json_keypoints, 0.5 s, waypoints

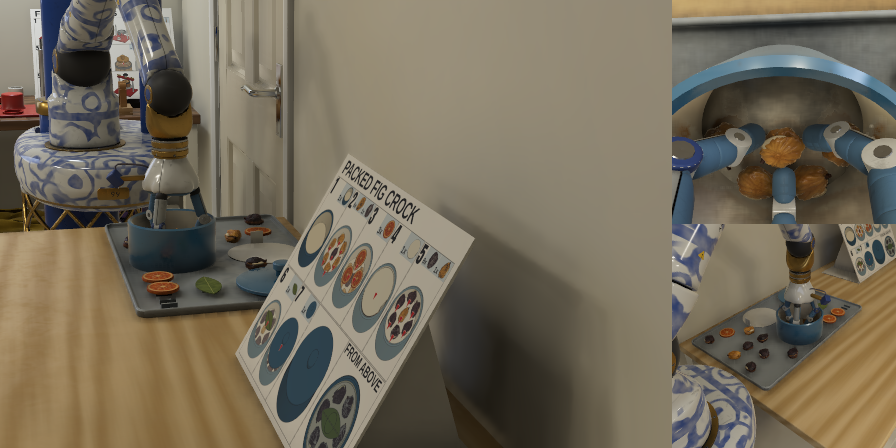R 544 104 836, 0 0 -100, -85 52 0, 32, tips 0 -24 147, 20 12 146, -21 12 147. Base. Camera 2337 -142 1341, -93 27 -25, 28 96 1
{"arm": {"points": [544.9, 103.6, 956.0, 566.6, 90.1, 835.9, 522.2, 117.3, 836.1], "thumb": [0.0, -24.1, 146.9], "index": [20.2, 12.3, 146.5], "middle": [-21.0, 12.2, 146.7]}, "base": [0.0, 0.0, 0.000]}

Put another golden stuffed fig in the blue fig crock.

{"arm": {"points": [545.9, 103.3, 981.4, 561.1, 83.1, 861.3, 528.2, 123.5, 861.6], "index": [19.7, 12.8, 146.4], "middle": [-21.2, 12.2, 146.7]}, "base": [-0.1, -0.1, 0.000]}
